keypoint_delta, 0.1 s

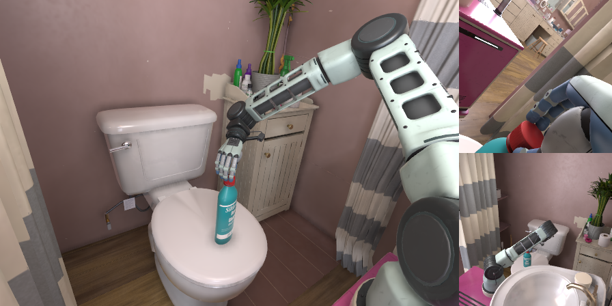R 38 361 604, -8 94 -34, -22 -35 -91, 29, tips 13 19 104, 17 60 105, 3 61 105, -10 55 103, -24 57 92. Camera 603, 4 43 90, 100 -9 0

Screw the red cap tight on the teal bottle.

R501511501497495487503506513t500506499i500494499m501495499r500499500l500499500
